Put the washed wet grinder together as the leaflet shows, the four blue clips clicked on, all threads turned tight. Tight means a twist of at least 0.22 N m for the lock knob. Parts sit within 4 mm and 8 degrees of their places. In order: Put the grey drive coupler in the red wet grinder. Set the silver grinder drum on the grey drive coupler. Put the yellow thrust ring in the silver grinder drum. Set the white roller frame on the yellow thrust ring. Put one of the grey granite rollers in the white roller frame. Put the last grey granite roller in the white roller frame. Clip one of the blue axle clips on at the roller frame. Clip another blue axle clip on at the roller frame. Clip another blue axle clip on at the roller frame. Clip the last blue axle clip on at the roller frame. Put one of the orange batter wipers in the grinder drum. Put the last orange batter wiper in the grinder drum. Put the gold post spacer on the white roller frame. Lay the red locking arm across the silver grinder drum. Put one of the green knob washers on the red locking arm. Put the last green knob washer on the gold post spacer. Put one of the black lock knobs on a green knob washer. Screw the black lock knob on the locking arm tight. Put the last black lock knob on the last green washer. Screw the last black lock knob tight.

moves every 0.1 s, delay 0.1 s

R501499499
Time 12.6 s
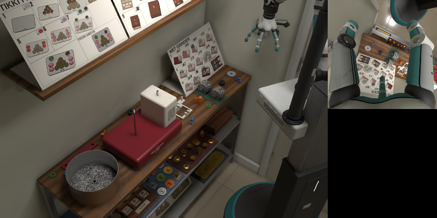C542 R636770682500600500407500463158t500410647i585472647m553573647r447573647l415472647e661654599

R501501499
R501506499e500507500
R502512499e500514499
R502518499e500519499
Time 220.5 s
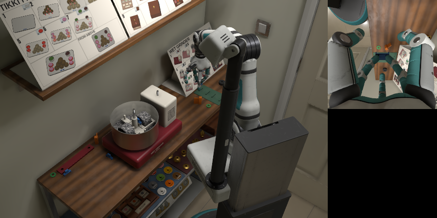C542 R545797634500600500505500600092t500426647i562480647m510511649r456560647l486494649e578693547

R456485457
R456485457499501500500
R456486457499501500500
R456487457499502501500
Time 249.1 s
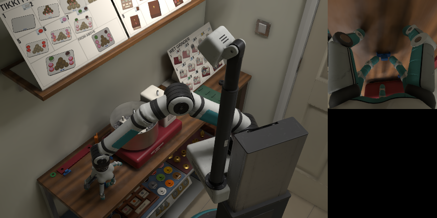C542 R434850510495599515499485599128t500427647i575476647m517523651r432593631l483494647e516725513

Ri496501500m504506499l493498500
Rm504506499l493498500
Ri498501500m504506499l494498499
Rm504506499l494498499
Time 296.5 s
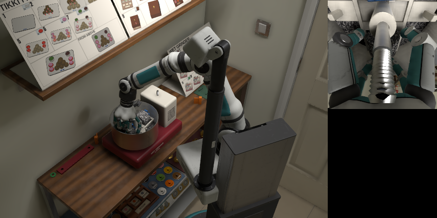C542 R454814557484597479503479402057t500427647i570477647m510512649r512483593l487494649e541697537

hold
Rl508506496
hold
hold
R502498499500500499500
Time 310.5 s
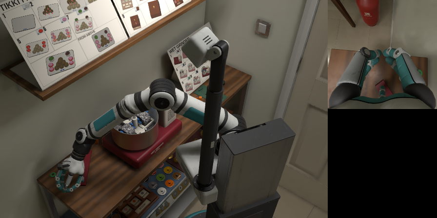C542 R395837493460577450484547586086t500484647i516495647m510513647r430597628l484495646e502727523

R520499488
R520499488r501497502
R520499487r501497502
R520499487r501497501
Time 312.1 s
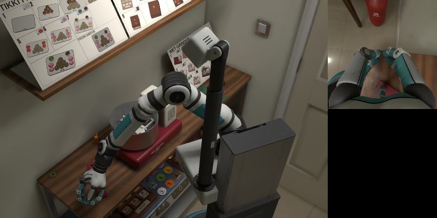C542 R419837477460577450484547586085t500484647i516495647m510513647r430596628l484495646e513714516

Rr501497502
Rr503500501
Rr504503500
Rr503506498
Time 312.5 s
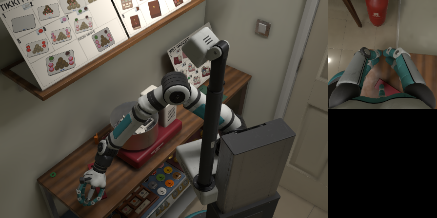C542 R419837477460577450484548586082t500484647i516495647m510513647r431592631l484495646e513714516

Rr502507497
Rr499505497
Rr497502497
R500499501r495497500
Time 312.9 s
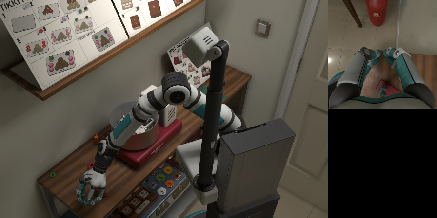C542 R419837477460577450484548586085t500484647i516495647m510513647r434599629l484495646e513714516

Rr494494501
Rr494493501
Rr495495500
Rr499497501
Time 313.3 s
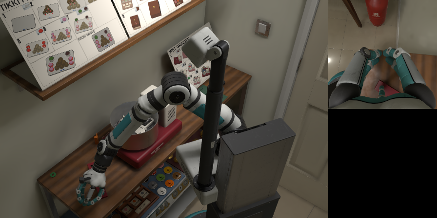C542 R419837477460577450484548586085t500484647i516495647m510513647r428595628l484495646e513714516

Rr506500503
Rr510502503
R501494500r510502503
R501484500r509504501
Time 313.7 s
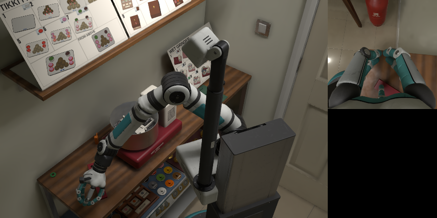C542 R419837477460577450484548586083t500484647i516495647m510513647r431592631l484495646e513714516

R499475502r501503499
R494469504501500501500r496501498
R482469507503498501500r494499498
R468475512505496502500
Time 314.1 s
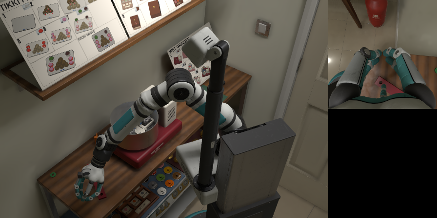C542 R417828478459577451483547587083t500484647i516495647m510513647r436596631l484495646e518710516

R458483517507495503500r498500499
R454490519508494503500
R453495519509493504500
R454500519509493505500r499500500
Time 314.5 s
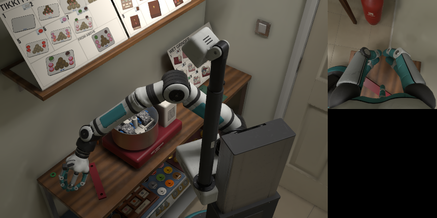C542 R403820483460580454477539589084t500484647i516495647m510513647r432595630l484495646e512715518

R455504518509493506500
R455508518508494506500
R457514517507495506500
R462520515505496505500
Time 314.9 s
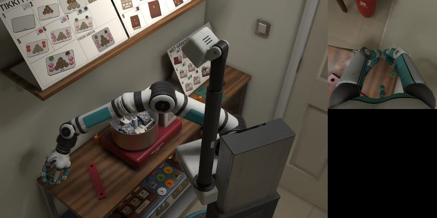C542 R382822492459583461464525590084t500484647i516495647m510513647r431595629l484495646e500731520

R472524511504497504500
R485526507502498503500
R494524502
R499519500500500501500
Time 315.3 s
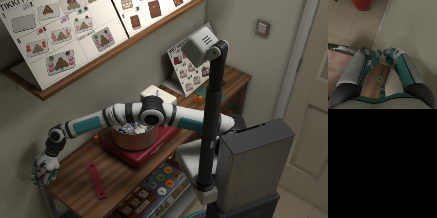C542 R366833498457583465457516589084t500484647i516495647m510513647r431595629l484495646e491749521

R502514499
R502509499
R502505500
hold
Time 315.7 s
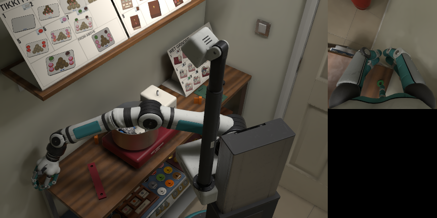C542 R365839498457583465457516589084t500484647i516495647m510513647r431595629l484495646e489753521

R502499500
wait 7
R502499499
hold
R502498499
hold
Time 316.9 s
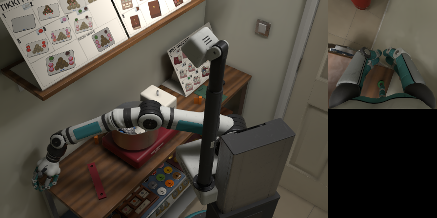C542 R366841498457583465457516589084t500484647i516495647m510513647r431595629l484495646e489754521

hold
R502503501
R501507502
R501508502
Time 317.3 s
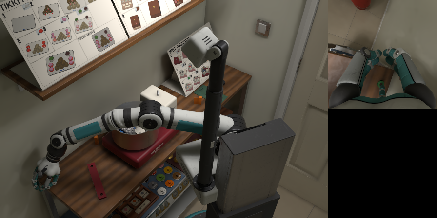C542 R366841498456583465457516589084t500484647i516495647m510513647r431595629l484495646e489754521

R501505500
hold
R502500499r501499500
R502500500r502498502
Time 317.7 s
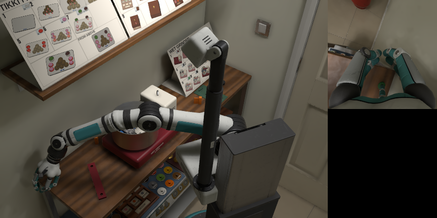C542 R365844499457583465457516589084t500484647i516495647m510513647r431595629l484495646e489756522

Rr502497502
Rr502497502
R503499500r501498502
R509500500r498500500
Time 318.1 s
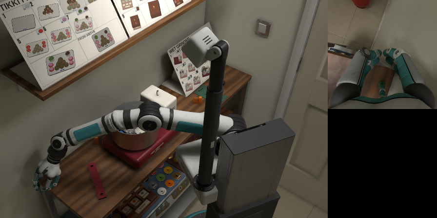C542 R366844499457583465457515589082t500484647i516495647m510513647r433593631l484495646e489755522

R516500500r496502497
R520500501r494502496
R521500501r495500497
R521499502r497499499
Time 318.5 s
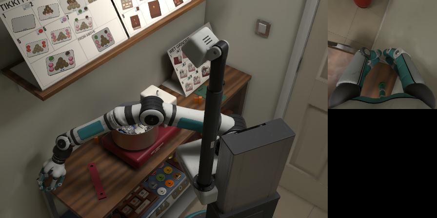C542 R371844499456583465457515589085t500484647i516495647m510513647r430596629l484495646e491748522

R520499503r499498501
R520500504r501498502
R520500504r504498503
R520500503r505499503
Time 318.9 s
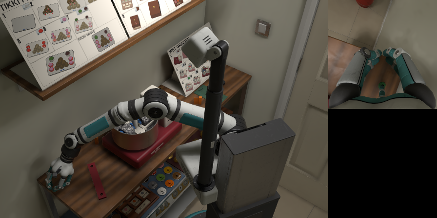C542 R380844501456583465457515589085t500484647i516495647m510513647r430595628l484495646e495739522

R519500503r504498503
R517499502
R514499501r499496501
R508500501r496496501
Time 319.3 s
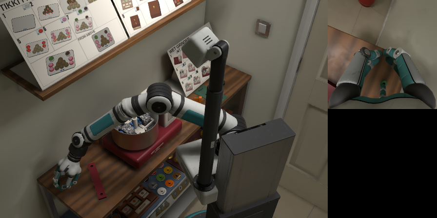C542 R388844502456583465457515589082t500484647i516495647m510513647r435595631l484495646e498733523

Rr493496499
Rr491498497
Rr492499497
Rr496502497
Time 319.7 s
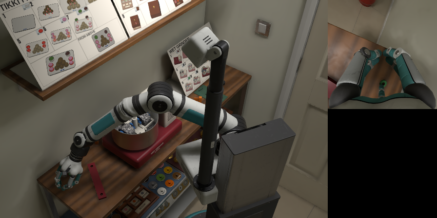C542 R389844502456583466457514589084t500484647i516495647m510513647r428592630l484495646e499731523

Rr501505498
Rr507506500
R501499500r509503502
Rr507505500
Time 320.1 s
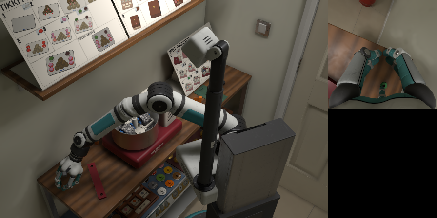C542 R389844502457583465457515589087t500484647i516495647m510513647r430599627l484495646e499731523

Rr504502500
Rr499498501
R501495500r494499498
R501486500r492501495
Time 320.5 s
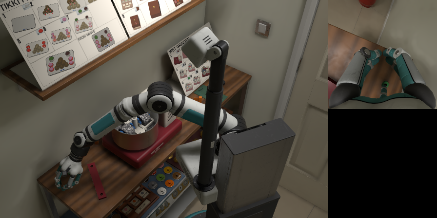C542 R389844502457583465457516589084t500484647i516495647m510513647r436598630l484495646e499731523

R501475501r492501495
R503466505r495502496
R505461512499501499500r498501498
R509461525498502498500r500502498
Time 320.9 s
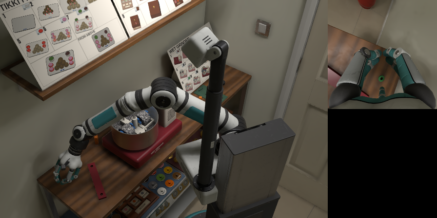C542 R390833504456583465458516589087t500484647i516495647m510513647r427599625l484495646e502726524

R513465536498502497500
R514471544497502496500
R515476547496503495500r498502497
R516481549496503495500
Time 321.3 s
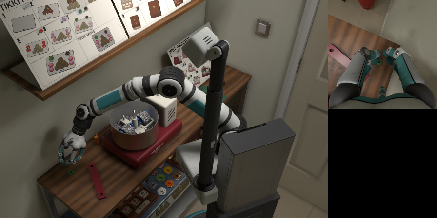C542 R394820517458583463461520590087t500484647i516495647m510513647r429598626l484495646e509718530

R516483549496503495500
R516487550495503495500r499502498
R516491550495503495500
R516497549496503495500r500501499
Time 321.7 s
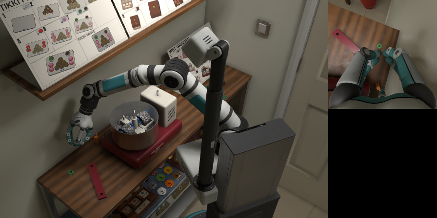C542 R401813539463583459467529590088t500484647i516495647m510513647r427600625l484495646e513716540

R515503545496503496500r501499501
R512509537497502498500r501498502
R508514527499501499500r502497503
R505519515499501499500r502497504
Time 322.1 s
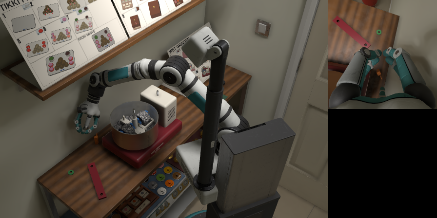C542 R407815561466583455473537589087t500484647i516495647m510513647r428599625l484495646e513720549

R503520507r503497503
R502520502r502498502
R502516500r500499500
R502511500r500499500
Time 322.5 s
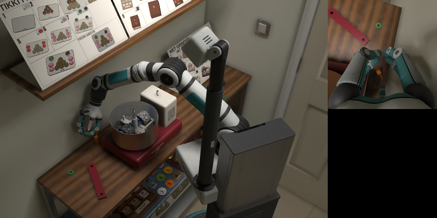C542 R407824564466583455474538589084t500484647i516495647m510513647r431595629l484495646e511724553

R501506500
R501503499
Rr500501499
hold
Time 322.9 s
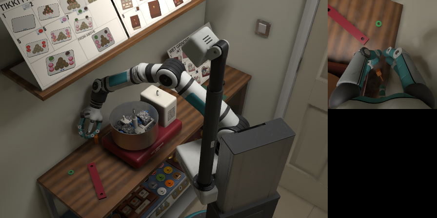C542 R407827564466583455474538589083t500484647i516495647m510513647r432594630l484495646e510726553

hold
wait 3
R502505500
R502513501
R502516501
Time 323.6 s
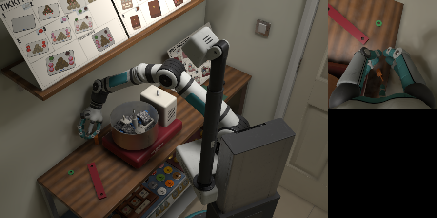C542 R408829564466583455474538589083t500484647i516495647m510513647r432594631l484495646e510726553

R501515501
R502516501
R502515501
R502513500
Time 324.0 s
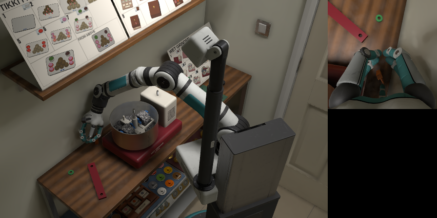C542 R408836565466583455474538589083t500484647i516495647m510513647r432594631l484495646e507730555

R501511500
R501505500
R501501499
R500499494
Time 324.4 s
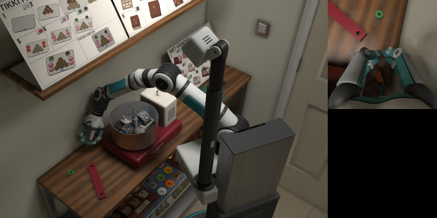C542 R408841565466583455474538589083t500484647i516495647m510513647r432594631l484495646e506732556

R498499489
R496498486
R496498485
R496499485
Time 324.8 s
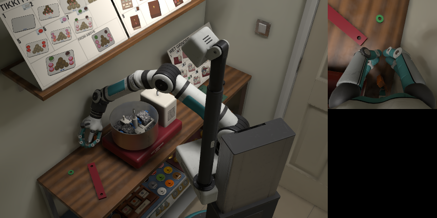C542 R406841561466583455474538589083t500484647i516495647m510513647r432594631l484495646e505732554

R496499486
R497498487
R498498490
R499498495
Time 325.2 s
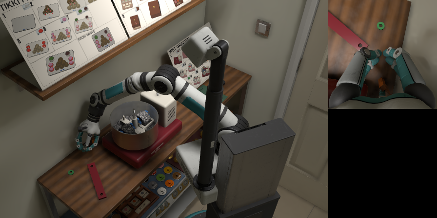C542 R404841555466583455474538589083t500484647i516495647m510513647r432594631l484495646e504732551

hold
R501499499
hold
hold
hold
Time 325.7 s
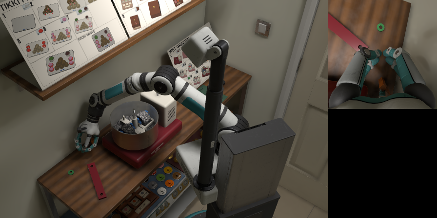C542 R404841554466583455474538589083t500484647i516495647m510513647r432594631l484495646e504732550

hold
R508499500503495503500
R513500502505490505500
R510500507504491505500
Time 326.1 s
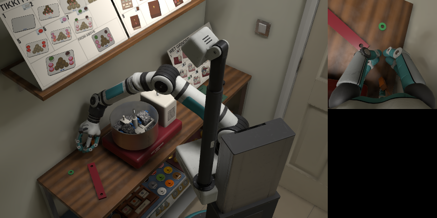C542 R405841554466583456468534588083t500484647i516495647m510513647r432594631l484495646e505731550

R504500511502494503500
R499500510
R497499506
R498499502
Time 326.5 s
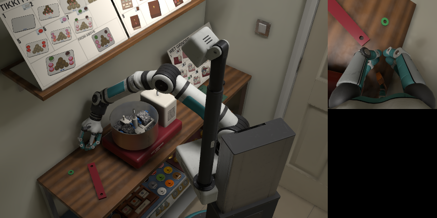C542 R406841558466583455461531587083t500484647i516495647m510513647r432594631l484495646e505731552

R500499499
R501499493
R500498487
R498498484
